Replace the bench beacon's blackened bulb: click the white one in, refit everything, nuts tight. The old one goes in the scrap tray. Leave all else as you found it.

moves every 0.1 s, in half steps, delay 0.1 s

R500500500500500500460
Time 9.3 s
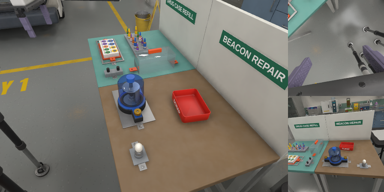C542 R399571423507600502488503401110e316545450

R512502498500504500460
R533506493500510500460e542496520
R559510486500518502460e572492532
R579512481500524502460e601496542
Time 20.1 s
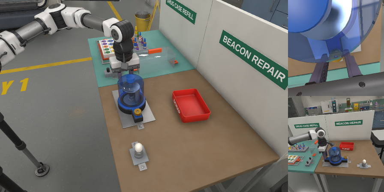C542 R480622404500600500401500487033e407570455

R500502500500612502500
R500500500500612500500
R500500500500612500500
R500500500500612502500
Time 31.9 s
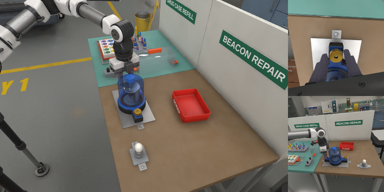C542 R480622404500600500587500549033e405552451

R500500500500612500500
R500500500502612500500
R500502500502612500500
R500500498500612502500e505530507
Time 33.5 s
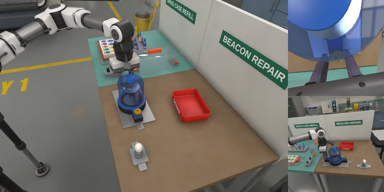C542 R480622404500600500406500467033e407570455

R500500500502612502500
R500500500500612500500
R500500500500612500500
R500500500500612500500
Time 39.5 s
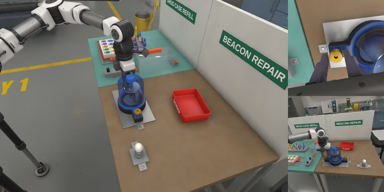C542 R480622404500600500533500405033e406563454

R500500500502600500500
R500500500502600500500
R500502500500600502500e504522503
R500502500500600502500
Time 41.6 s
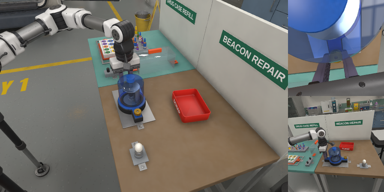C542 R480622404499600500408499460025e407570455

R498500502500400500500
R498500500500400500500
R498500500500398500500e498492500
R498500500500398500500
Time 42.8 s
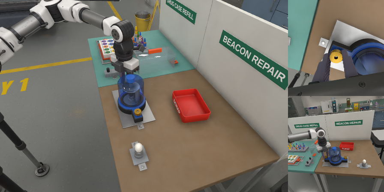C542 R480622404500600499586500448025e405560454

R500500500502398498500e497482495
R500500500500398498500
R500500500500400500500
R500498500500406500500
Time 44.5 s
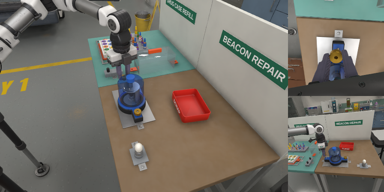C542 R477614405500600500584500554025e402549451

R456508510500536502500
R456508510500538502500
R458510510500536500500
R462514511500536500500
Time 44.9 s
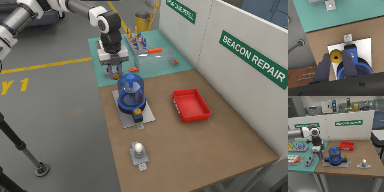C542 R468615407500600500595500530025e394550456

R468518510500536502500e477524519
R477526507500536502500
R483532504500536500500
R490538501500536500500
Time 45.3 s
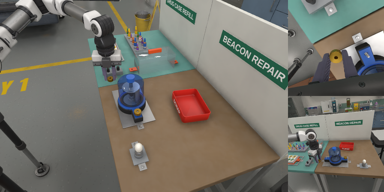C542 R462620409500600500600500503025e389554460

R498540502500534500500
R500536500500526500500
R500530500500516500500
R500526500500508500500
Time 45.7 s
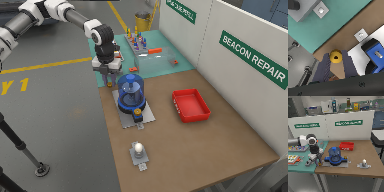C542 R461628409500600500598500481025e389560462

R500522500500504500515
R500512500
hold
R500504500
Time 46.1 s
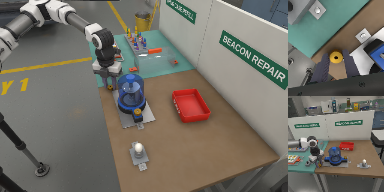C542 R461632409500600500598500478037e390562462

hold
hold
R500474500500504500500
R500448500500510500500
R500434500500520500500
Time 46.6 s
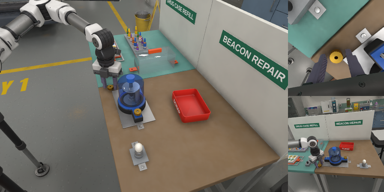C542 R461630409500600500597500477040e389561462

R502430500500532500500
R502426500500538500500
R500424500500538502500e499480494
R500424498500538502500e501484494
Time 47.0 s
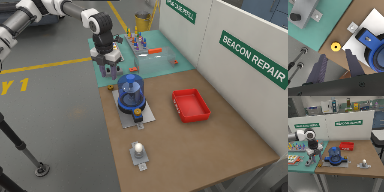C542 R462615409500600500590500457040e388555461

R503428496500538500500e505484493
R507434493500538500500e512484489
R510442485500538500493e520486487
R518456474500538500500
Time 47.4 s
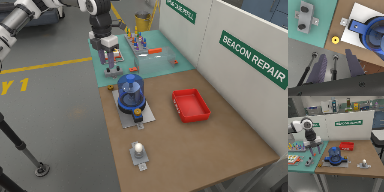C542 R462599408500600500575500433040e389552459

R525466463500538500500
R533478454500538500500
R538488447500538500500
R541496441500538500500
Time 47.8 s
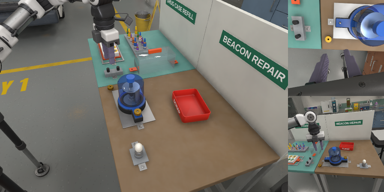C542 R467591401500600500552500415033e397550455

R543498437500538500500
R543498437500538500500
R543500437500538500500
R543502437500538498500
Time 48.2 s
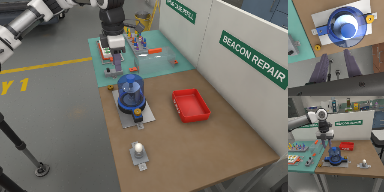C542 R476590388499600500526500403033e411550446

R543504439500538498500
R543506439500538500500
R541510441500538500500
R538520447500538498500
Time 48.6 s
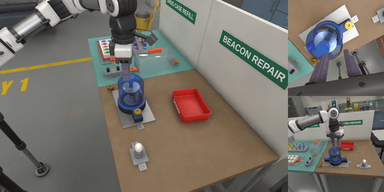C542 R486591375499600500497500400033e423552435

R533526452500536498500
R525528465500528500500
R515524478500520500500
R508514489
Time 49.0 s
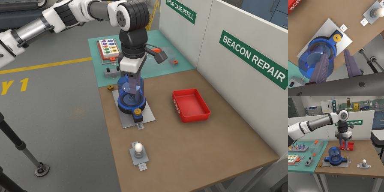C542 R493596364499600500472500404033e431555427

hold
hold
hold
R500520502
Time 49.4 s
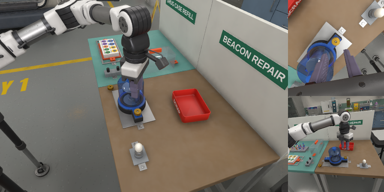C542 R494598363500600500468500405033e432556426

R502544502
R502570502e504542513
R500582500
R498576500
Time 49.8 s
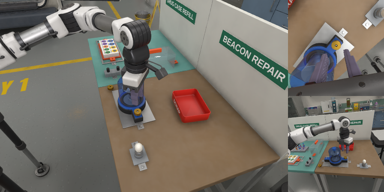C542 R494609363500600500468500405033e433561427

R500560500
R500542500
R500528500
R500514500
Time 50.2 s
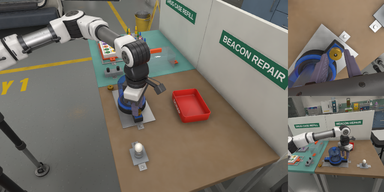C542 R494621363500600500468500405033e433568429

hold
hold
R500500500500502500486
hold
hold
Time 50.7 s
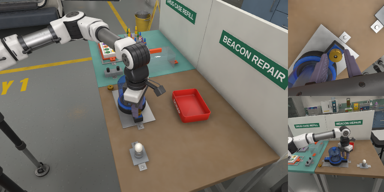C542 R494622363500600500468500405033e433569429

hold
hold
hold
hold
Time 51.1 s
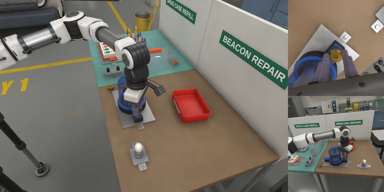C542 R494622363500600500467501405026e433569429

hold
hold
R498500500500500500490
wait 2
R498500500498456500500
R498500500498414500500
R498500500498398500500
R498500500500396500500
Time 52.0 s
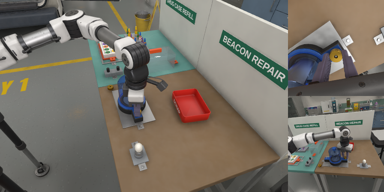C542 R494622363500600500507500400026e433568429

R498500500500396500500
R500500500498396500500
R500500500498396500500
R500500500500396500500
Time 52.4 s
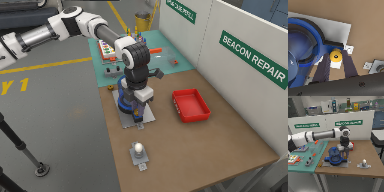C542 R494622363500600500574500433026e433565429

R500498500500398498500
R500498500500398498500e498490500
R500498500500398498500
R500498500500404498510
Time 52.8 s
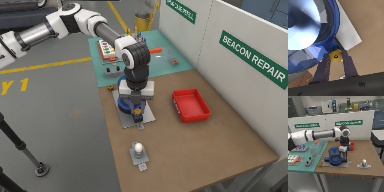C542 R494622363500600500600500503026e432562428

R500498500500438498508
hold
hold
hold
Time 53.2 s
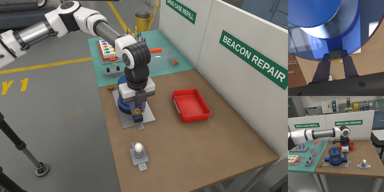C542 R494622363500600500592500539033e432560428

hold
R500502500500508500500
R500502500500546500500
R500500500500588500500
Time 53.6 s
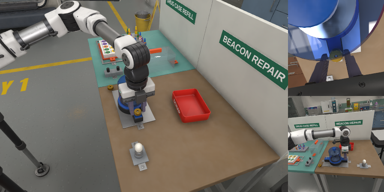C542 R494622363500600500595500533034e432560428

R500500500500608502500
R500500500500612502500
R500500500500612500500
R500500500500612500500
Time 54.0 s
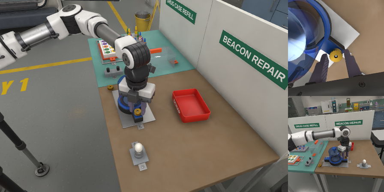C542 R494622363500600500590500456034e432563428

R500502500502612500500
R500500500502612500500e504520501
R498500500500612502500
R500500500500612502500
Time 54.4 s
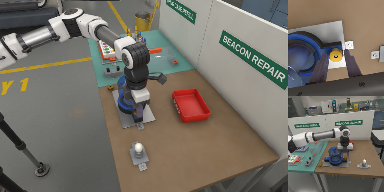C542 R494622363500600500527500404034e433566429

R500500500500612500500
R500500498500612500500
R500500500500612500500
R500500500500612502500
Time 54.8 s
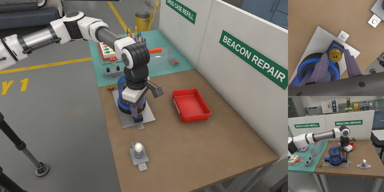C542 R494622363500600500447500415034e433569429

R500500500502612502500
R500500500500612500500
R500500500500612500500
R500500500500612500500
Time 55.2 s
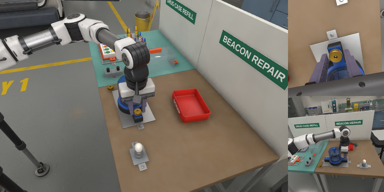C542 R494622363500600500402500482034e433571429

R500500498500612502500e505516497
R500502500502612502500
R500502500502612500500
R500500500500612500500
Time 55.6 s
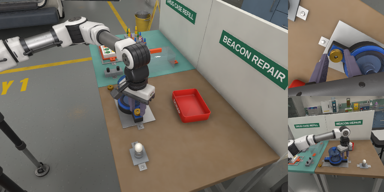C542 R494622363500600500421500561034e434574429

R500498500500612502500
R500500500500612502500
R500500500500612500500
R500500500500612500500
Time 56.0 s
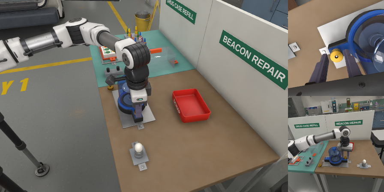C542 R494622363500600500492500600034e434575429

R500500500502612500500
R500500500502606500500
R500500500500566500500
R500500500500524500500
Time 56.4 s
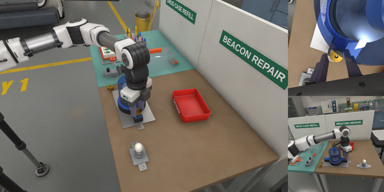C542 R494622363500600500564500577034e434575429

hold
R500500500500500500486
hold
hold
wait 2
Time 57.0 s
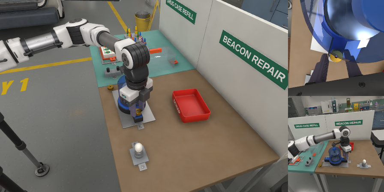C542 R494622363500600500567500574027e434575429

hold
hold
hold
R498500498500454500490e502508498
R498500498500408500500
